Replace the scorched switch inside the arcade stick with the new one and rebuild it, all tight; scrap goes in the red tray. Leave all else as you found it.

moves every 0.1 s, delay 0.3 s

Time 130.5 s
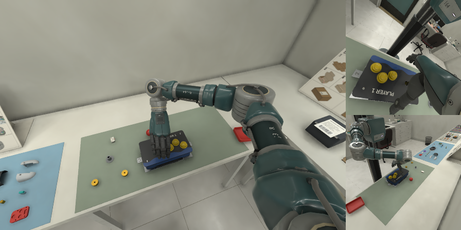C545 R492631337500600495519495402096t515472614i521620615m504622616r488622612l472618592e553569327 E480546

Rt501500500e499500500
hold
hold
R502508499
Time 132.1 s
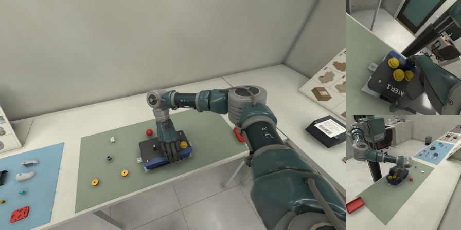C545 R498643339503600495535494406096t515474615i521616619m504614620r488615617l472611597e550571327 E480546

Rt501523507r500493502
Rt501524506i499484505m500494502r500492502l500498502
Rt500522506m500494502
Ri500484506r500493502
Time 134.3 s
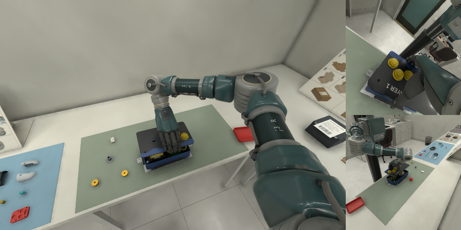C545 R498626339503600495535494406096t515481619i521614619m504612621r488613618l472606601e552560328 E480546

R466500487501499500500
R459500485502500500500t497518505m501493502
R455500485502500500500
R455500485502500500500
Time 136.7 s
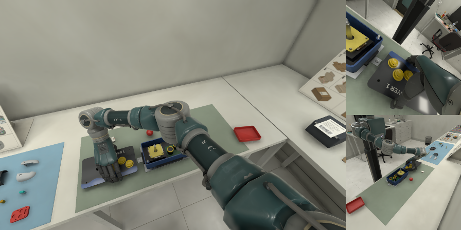C545 R441649321505600505535503406096t515481619i520614619m504612622r488612619l472606601e500578318 E480546

R500499499500500500500
Rt497514504i500480506m501492502
hold
hold
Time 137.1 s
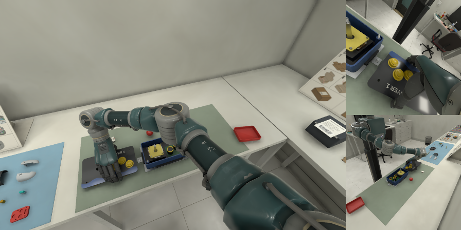C545 R441649321505600504535502406096t515481619i520614619m504612621r488613619l472606601e500579318 E480546

hold
Ri500483505m500494501r500491503
R500501499501500500500t498507503i500492503m500497501r500496502
R501502499t500500499i500501500m500501500r500501500
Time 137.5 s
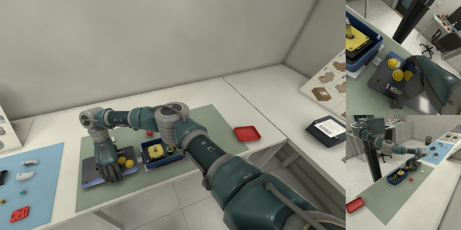C545 R441649321505600504535502406096t515480619i521613620m505611622r488612619l472606601e500579318 E480546

Rt500500499i500501499m500501499r500501499l500501499
Rt500499499i500501499m500502499r500501498l500502498
R500501498t499498499i500501498m500502498r500502498l500503498
R500500498t500497498i500503498m500504498r500503498l500504497
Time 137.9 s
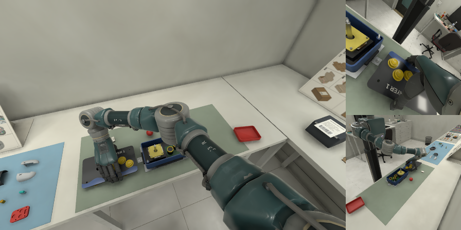C545 R441649321505600504535502406096t515478618i521615619m504612622r488613619l472606601e500579318 E480546

R500494498t499493495i500508494m500510493r500510493l500511491
R500487499t499494495i500506496m500509494r500508494
R501478500500497500500t500497498i500503498m500505497
R502474500500494500500
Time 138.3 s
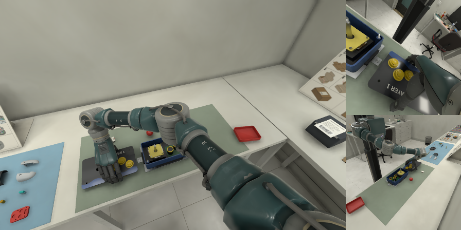C545 R441649321505600504535502406096t515475616i521618617m504616619r488616616l472610598e500579318 E480546

R503475500498489501500t500501501
R505480501497486502500
R507484502497485502500
R508486502497487501500
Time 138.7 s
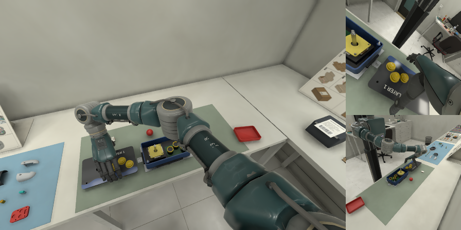C545 R442640321504600504540502409096t515471613i521623613m504623615r488623611l471619591e501575319 E480546

R506491501498492501500e501492502
Re500495501
hold
hold
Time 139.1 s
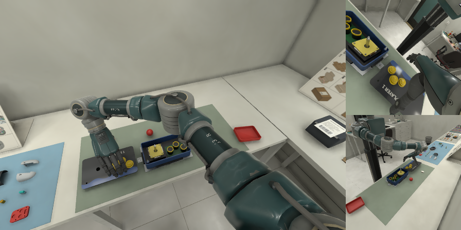C545 R444634322501600500557499418096t515471613i521623613m504623615r488623611l471619591e502571321 E480546

hold
Rt500502501i500497502m500499501r500498501
Rt502506505i501492506m501495504r499480506l500494505
Rt502511508i502487509m501490508r500437496l503462516
Rt500514508i502487508m502487509r502425469l506429499
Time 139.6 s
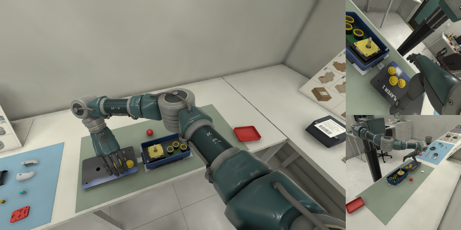C545 R445634322501600500558499419096t515471613i521622614m504623615r488623611l471619591e502570321 E480546

Rt501511505m501489506r503448452l507432466
Rt499506502i501495502l505463457
Rr501497484l501494473
Rl500501490
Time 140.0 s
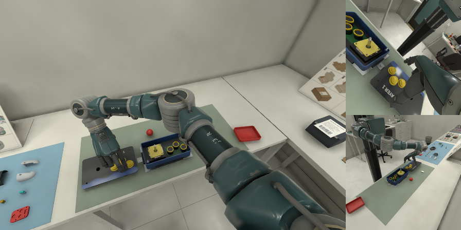C545 R445634322501600500558499419096t516484622i523609623m506611624r488549594l475558600e502570321 E480546

Rr500500498
Rr500500498
Rl501500499
R500499499500499500500t500507501i500496501m500498500
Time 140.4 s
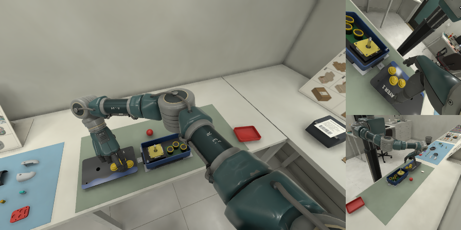C545 R445634322501600500558499419096t515488623i524606624m506607625r490541568l478539561e502570321 E480546

R506497501500495500500t500513501i500489501m500492500l500500499
R513495503501490500500t500516501i500485501m500487500e505490505
R522492506501481500500t500513500i500488500m500487500e510481507
R528489508500472500500t500507500i500496500m500488500e510472508
R533487509500463499500t500504500i500495500m500495500e512465508
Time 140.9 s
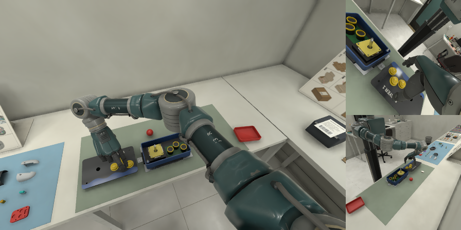C545 R446633323501600500562499421086t515498624i524597626m506601625r490541566l479539560e503569321 E480546

R535488510500456499500m500495500e515462507
R537488511500453499500t500507500m500498500e520464506
R537489511499453499500t499500500m500498500
R536495510499458499500t500499500
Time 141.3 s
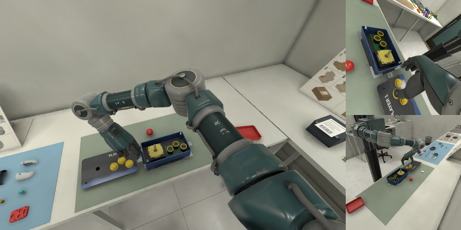C545 R458628327501600501589500454065t515508624i524587626m506588625r490541566l478539559e508557325 E480546

R532496510500465500500e529475503
R526499507500475500500e521475500
R519500505500484499500
R510501502500492499500
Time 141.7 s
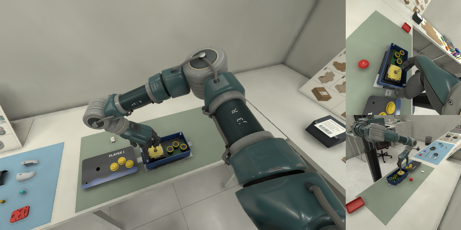C545 R473626332501600499599500516062t515509624i524585625m506586625r490541566l478539559e519546327 E480546

hold
R500500499
R499500498500500500500
hold
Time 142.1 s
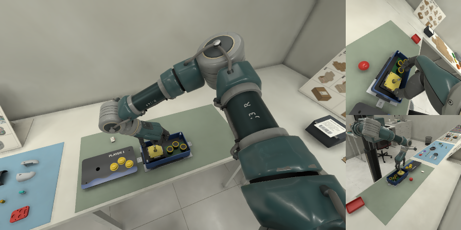C545 R480626334501600499593499536062t515509624i524585625m506586625r490541566l478539559e526539328 E480546

R500506499
R500515501
R500523501501501500500
R499526501501501499500
R499523500
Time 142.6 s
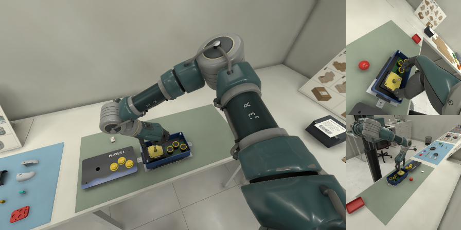C545 R480628334501600499593500536062t515509624i524585625m506586625r490541566l478539559e526539328 E480546

R499518500500501500500
R500513499
R500511499t500502500i500499500m500498500
R499507499t500506500i500493500m500493500
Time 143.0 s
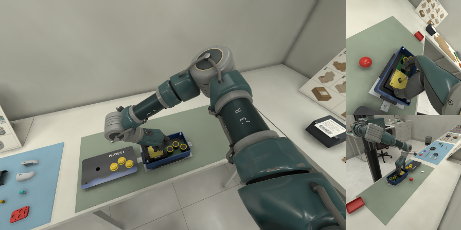C545 R480637335502600500594498535062t515509624i524585625m506586625r490541566l478539559e523546328 E480546

Ri500490500m500490500
Rt500503500i500501500m501500500
Rt501507500i499501500m500500499r500500498l501500499
Rt501512499i499498499m500498499r500500497l501500497
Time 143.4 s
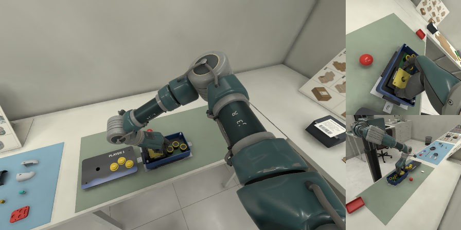C545 R480641335501600500594499534057t515511624i524582626m506583625r490541566l478539559e522549328 E480546

R500500499m500496499r500500497
Rt501511499i500494499m500493499r500500497l501500497
Ri500494500r500500497
Rr500500497l500500498
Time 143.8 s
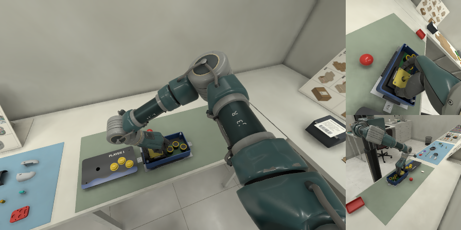C545 R480641335501600500594499534056t515512624i524583625m506584625r490541564l479539557e522549329 E480546

Rr500500497l500500498
Rt501511499i499496500l500500498
Rr500501497l500501498
hold
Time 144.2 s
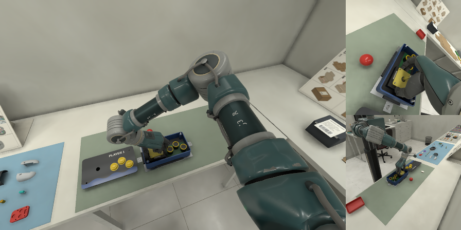C545 R480641335501600500594499535055t515512624i524581625m506583625r490540560l479539555e522549329 E480546

R500500499
Rr499501499l500501499
R500499499
hold
R500498499r500501499l500501499
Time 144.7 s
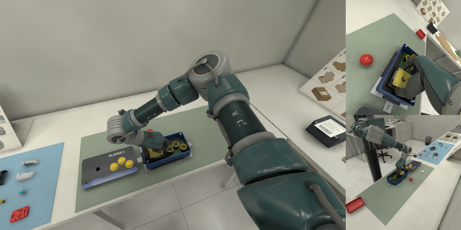C545 R480641335501600500594499535055t515512624i524581625m506582625r490541557l479540552e522549329 E480546

Rt501508500i499497500m500496500
R499498499t501507500i499498500m500497500r500500501l501500501
R499498499
R500495499t500510499i500496500m500496500
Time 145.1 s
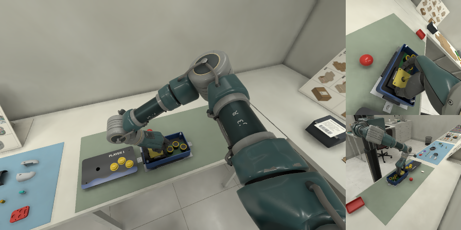C545 R480641335501600500594499534054t515513624i524581625m506582625r490542556l478541551e523548328 E480546

R500491499t500511499i500495500m500495500
R499483499t500511499i500494499m500494499r500501499
R499475499l500500499
R500470498
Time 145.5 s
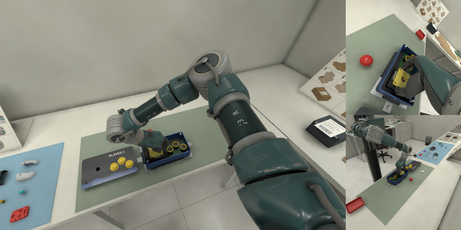C545 R480640335501600500594499534052t516514624i523581625m506581625r490542557l479541552e523548328 E480546

R500469498
R503475500
R508485503
R517495507
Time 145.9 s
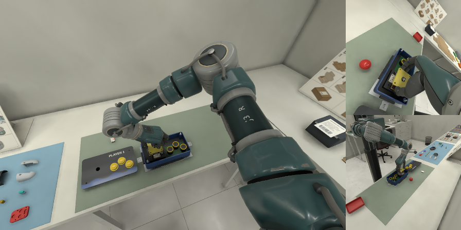C545 R480631335501600500594499534052t515514624i524580625m506580625r490543557l478542551e525542328 E480546

R525501510
R530505512
R532508513e526499500
R527512512
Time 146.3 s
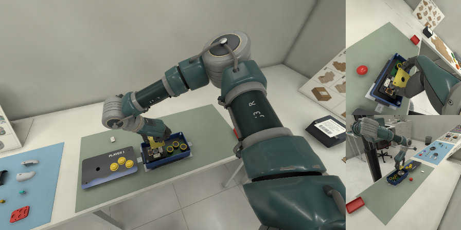C545 R483624336501600500594499534052t515514624i524580625m506580625r490543556l478541551e530538328 E480546

R520517509
R512524504
R506527502
R502524500
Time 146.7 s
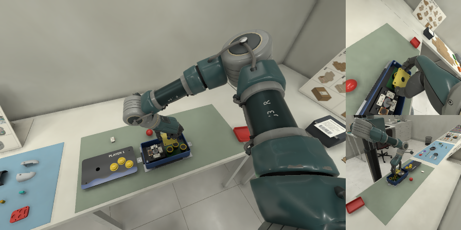C545 R495627342501600499594499534052t515514624i524580625m506580625r490543556l478541551e540538328 E480546

R500516499
R500510498
R500508499501499500500
R500505499
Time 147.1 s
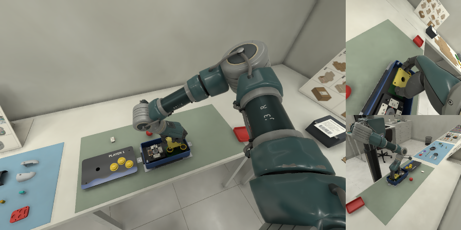C545 R499638343501600499594499534052t515514624i524580625m506580625r490543556l478541551e541544329 E480546

hold
hold
Rt500507499i500497500m500497499
Rt500501500i500499500m500499500
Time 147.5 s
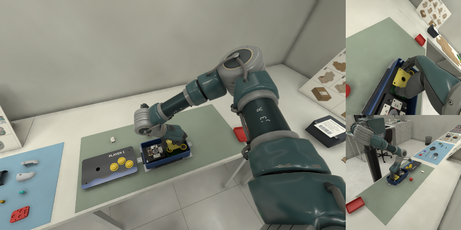C545 R499641343501600500594499535052t515514624i524580625m506580625r490543556l478541551e540546329 E480546

Rt500499500i500501500m500501500
Rt500499500i500502500m500502500
R499496499t500498500i500502500m500502500
R499492499t500498500i500503500m500503500
R499486499t500497500m500502500r500500501l500500501
R499483498t500498500r500499502
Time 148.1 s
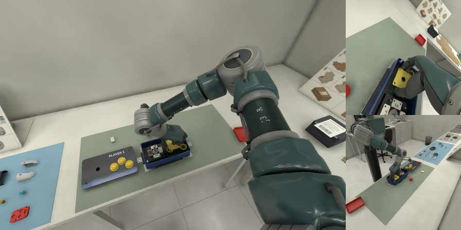C545 R499641343501600500594499535055t515512624i524582625m506582625r490543556l478541551e540546329 E480546

R496478496t500499500r500498506l501498505
R493475494r500499504l500499503
R491476494l501497504
R491482494r500500502l501498503
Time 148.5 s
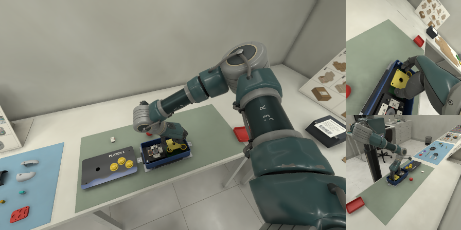C545 R499637343501600500594499535060t515509624i524584625m506584625r490542558l478541552e541543329 E480546

R494490496
R498496498r500500502
Rr500500502l500501501
Rr500500502
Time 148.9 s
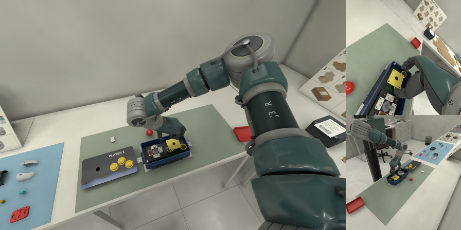C545 R496628342501600500594499535061t515509624i524585625m506584625r490541562l479538557e541538328 E480546

hold
Rt500498500i499503501m500495499
Rt500491501i497510501m499479490
Rt500484500i494516500m499466472
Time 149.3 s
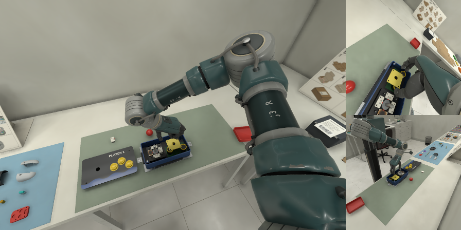C545 R496627341501600500594499535061t515509624i524585625m506584625r490541565l479539559e541538328 E480546

Rt500483499i493516498m500469458r500499501l500500501
Rt500488498m502483467
hold
Rm500498493
